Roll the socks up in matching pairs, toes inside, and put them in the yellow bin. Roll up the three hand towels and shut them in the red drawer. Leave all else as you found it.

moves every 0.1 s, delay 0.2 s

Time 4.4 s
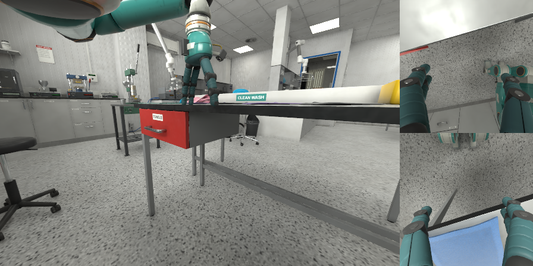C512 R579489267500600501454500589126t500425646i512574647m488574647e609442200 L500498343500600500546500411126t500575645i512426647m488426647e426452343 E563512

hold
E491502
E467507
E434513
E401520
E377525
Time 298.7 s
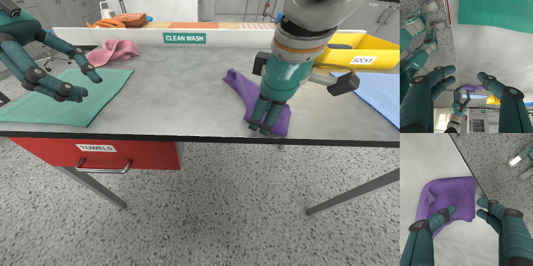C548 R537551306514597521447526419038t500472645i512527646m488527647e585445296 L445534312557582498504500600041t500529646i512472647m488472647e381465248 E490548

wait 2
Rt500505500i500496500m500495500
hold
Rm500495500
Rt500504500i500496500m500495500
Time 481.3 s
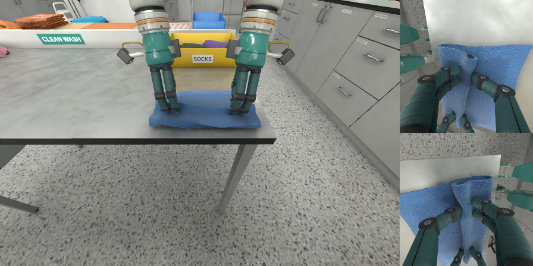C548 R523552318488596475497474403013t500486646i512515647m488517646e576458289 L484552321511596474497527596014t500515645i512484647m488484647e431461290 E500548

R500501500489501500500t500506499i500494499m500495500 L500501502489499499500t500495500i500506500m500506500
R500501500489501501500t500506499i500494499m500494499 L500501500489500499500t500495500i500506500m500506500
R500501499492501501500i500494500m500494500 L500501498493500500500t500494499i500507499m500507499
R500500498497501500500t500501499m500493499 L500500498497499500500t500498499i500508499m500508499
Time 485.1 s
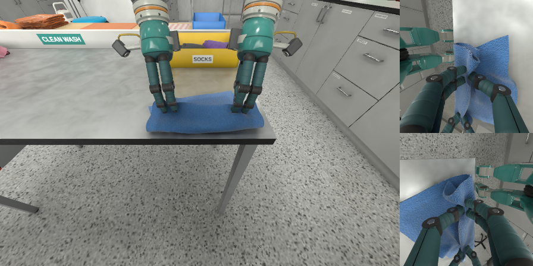C548 R523545311489591460499459409000t500488647i512504648m488506647e576458289 L484547314510590457500543590002t500511646i512492648m488493648e432462290 E500548

R500499503 L500505510498500500500
R500500503499500500500 L500506510498500500500
R500500503 L500505510497500500500
R500500502499500500500 L500504507497500501500
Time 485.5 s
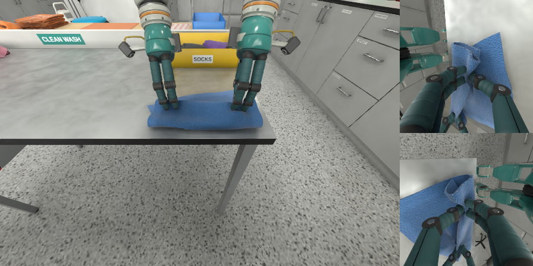C548 R522545313489590458499458409000t500488647i512504648m488506647e575459289 L483549319511588453500547588002t500511646i512492648m488492648e438468290 E500548

R500500502 L500503505
L500502503
hold
L499501500500500500500
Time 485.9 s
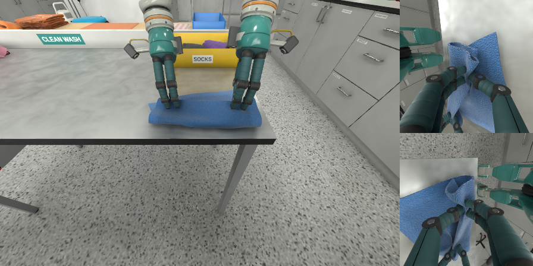C548 R522545314489590457499457410000t500488647i512504648m488506647e574460289 L484550322510586450500550587002t500511646i512492648m488492648e445473290 E500548

hold
hold
hold
L500498499499500500500
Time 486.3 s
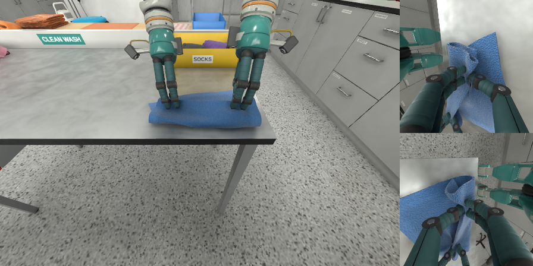C548 R522545314489590457499457410000t500488647i512504648m488506647e574460289 L484551323510586450500550587002t500511646i512492648m488492648e446474290 E500548

L500496497498500500500
L500494494497500500500
L500493492496500500500
R500500500 L500493491495500500500
L500493491494500500500e503498500
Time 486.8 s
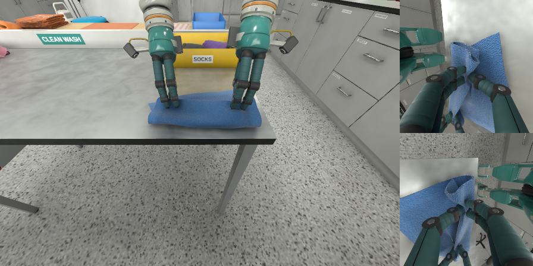C548 R522545314489590457499457410000t500488647i512504648m488506647e574460289 L483550322510585449500552586002t500511646i512492648m488492648e445473290 E500548

L500494491493500500500e507501500
L501494491492501499500e509505499
L500496492492501499500e508508499
L500497495494500500500e506506499
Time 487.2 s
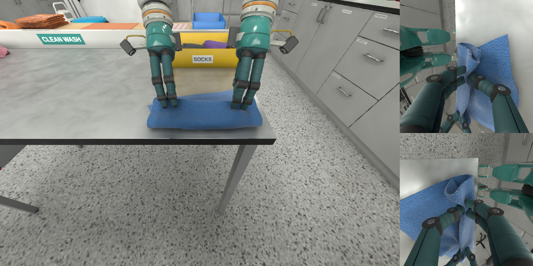C548 R522545314489590457499457410000t500488647i512504648m488506647e574460289 L483546317510580441499559580002t500511646i512492648m488492648e446473290 E500548

Re497497500 L500498497e503503499
Le501501499
hold
hold
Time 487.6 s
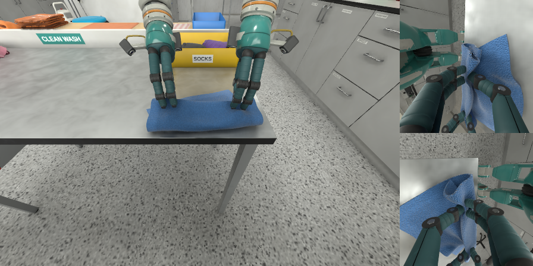C548 R522545314489590457499457410000t500488647i512504648m488506647e574460289 L484544315510575434500566575002t500511646i512492648m488492648e448475289 E500548

hold
hold
hold
L500500501
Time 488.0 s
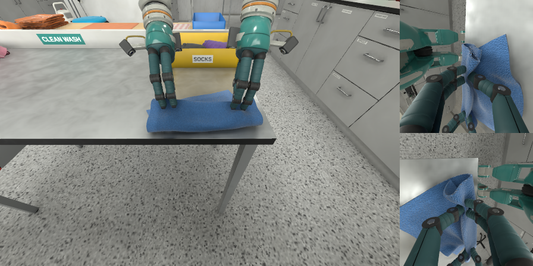C548 R522545314489590457499457410000t500488647i512504648m488506647e573460289 L484545314510575434500566575002t500511646i512492648m488492648e448475289 E500548

hold
L500500500
hold
hold
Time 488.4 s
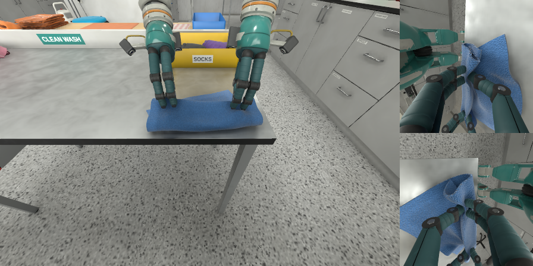C548 R522545314489590457499457410000t500488647i512504648m488506647e573460289 L483545315510575434500566575002t500511646i512492648m488492648e449475289 E500548

L500501501t500488495i500510495m500510495
Lt500495497i500503497m500504497
L500500499t500502499i500497498m500496498
Lt500504500i500495499m500494499
L500498499t500505500i500495499m500494499
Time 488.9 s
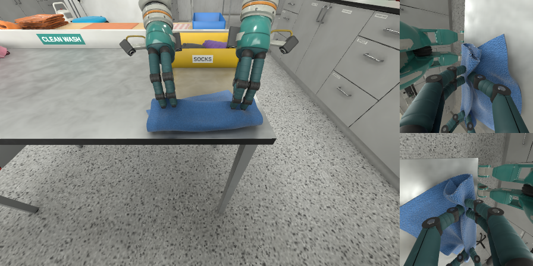C548 R522545314489590457499457410000t500488647i512504648m488506647e573460289 L483545315510575434500566575002t500511646i512491648m488492648e449476289 E500548

L500499500i500496500
Lt500501500i500498500m500498500
Lm500500499
Lm500501500
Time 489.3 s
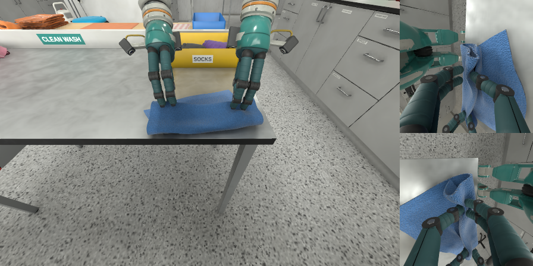C548 R522545314489590457499457410000t500488647i512504648m488506647e573460289 L483544315510575434500566575012t500515645i512487646m488486647e448475289 E500548

hold
hold
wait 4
L500501499503500500500t500505500i500495500m500495500
L500500499507500500500
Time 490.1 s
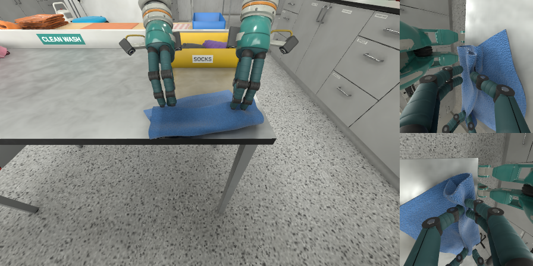C548 R522545314489590457499457410000t500488647i512504648m488506647e573460289 L483544315510575434500566575012t500515645i512486646m488486647e448475289 E500548

L500499498511500500500
L500500497513500500500
L500501497514499500500e473473500
L500502497515499500500
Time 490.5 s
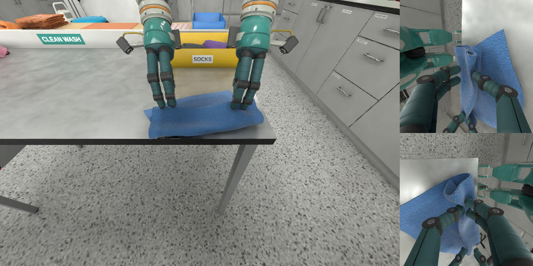C548 R522545314489590457499457410000t500488647i512504648m488506647e574460289 L483545314510582444500556583021t500520646i512481646m488482647e440469290 E500548

L500503497515500500500
L500504497514500500500
L500504496514500500500
L499506496514500500500
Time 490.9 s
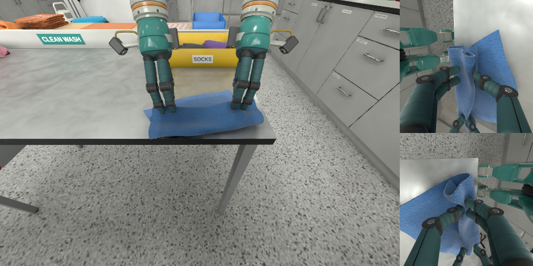C548 R522545314489590457499457410000t500488647i512504648m488506647e573460289 L483546314510593464500537593022t500520645i512481647m488481647e430459290 E500548

L500506497512500500500e494485498
L500505498508500500500e498488499
L500502499504500500500e499494499
L500500500
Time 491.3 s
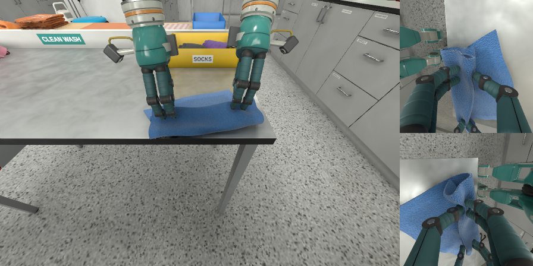C548 R522545314489590457499457410000t500488647i512504648m488506647e574460289 L483548313510598480500520598022t500520645i512481647m488481647e425452289 E500548

hold
L500501499
hold
hold
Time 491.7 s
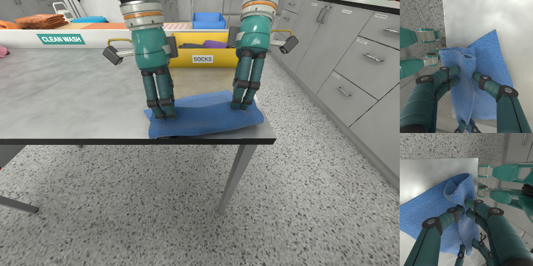C548 R522545314489590457499457410000t500488647i512504648m488506647e574460289 L483549313510598484500516599022t500520645i512481647m488481647e425450289 E500548

Lt500495500i500505500m500505500
L500500501
Lt500495500i500505500m500505500
L500500501t500495500i500505500m500505500
L500500502498500500500t500495500i500505500m500505500
L501500502496500500500t500495500i500505500m500505500
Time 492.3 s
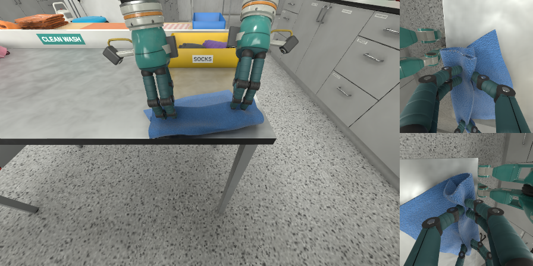C548 R522545314489590457499457410000t500488647i512504648m488506647e574460289 L483549313510598484500516599013t500516645i512485647m488485647e425450289 E500548

L500500502495500500500t500495500i500505500m500505500
L500500502494500500500t500495500i500506500m500506500
Lt500494499i500507499m500507499
Lt500498499i500508499m500508499
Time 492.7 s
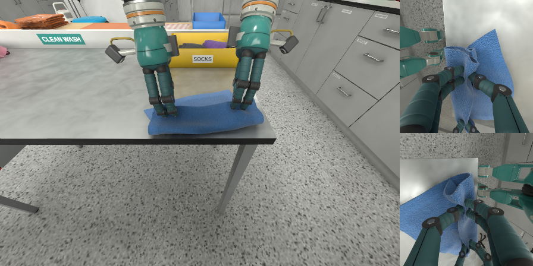C548 R522545314489590457499457410000t500488647i512504648m488506647e574460289 L483549313510597479500521598005t500511646i512489647m488489647e426453289 E500548

Li500509498m500509498
Lt500497499i500505498m500507498
Lt500491497i500507497m500506497
Lt500486495i500510495m500508495
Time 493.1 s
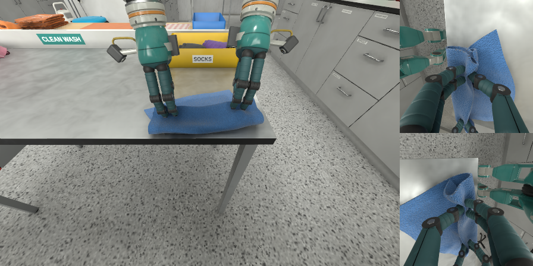C548 R522545314489590457499457410000t500488647i512504648m488506647e574460289 L484549314510597476500524597004t500513647i512491649m488492648e426454289 E500548

Lt500484493i500512494m500511494
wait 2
R500498500502500500500 L500497501
R500496499505500500500 L500494501
R500493499508500499500 L500490501501500500500
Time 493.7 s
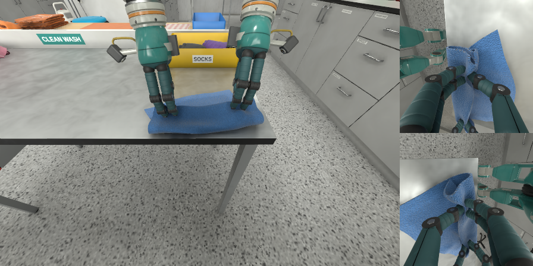C548 R522545314489590457499457410000t500488647i512504648m488506647e574460289 L483549314510597476500524597002t500511646i512491648m488492648e426454289 E500548

R500492499510500500500 L500488501
R500491499511499500500 L500487502502500500500
R501491498510500500500 L500487502e498488498
R500492499508500500500 L500489501501500500500
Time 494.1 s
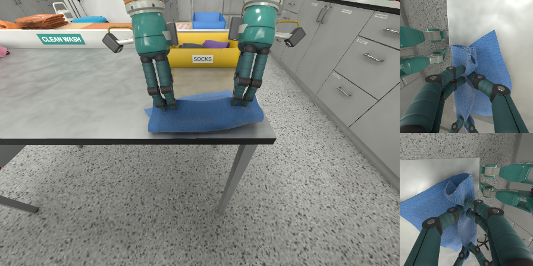C548 R522543314489594467499467406000t500488647i512504648m488506647e578454288 L484545314510597477500523597002t500511646i512491648m488492648e425452289 E500548

R500495499506500500500 L500493501
L500497501
R500499500
hold
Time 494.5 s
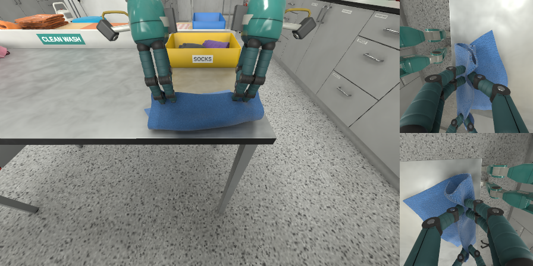C548 R522539313489597479499479402000t500488647i512504648m488505647e581447287 L484540315510597479500521598002t500511646i512491648m488492648e425448288 E500548

hold
hold
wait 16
R500494501502500500500e499491498 L500494501502500500500
R500487503504500500500 L500487503504500500500
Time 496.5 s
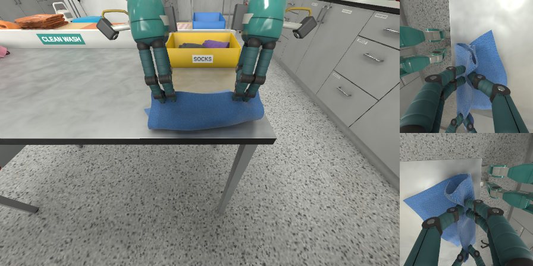C548 R522539313489597479499479402000t500488647i512504648m488505647e581447286 L484540315510597479500522598002t500511646i512491648m488492648e425448288 E500548

R500479506506500500500 L500479505506500500500
R500477507507500500500 L500477506507500500500
R500474509508500500500 L500474509508500500500e495478494
R500475510508500500500 L500475510508500500500e497479494
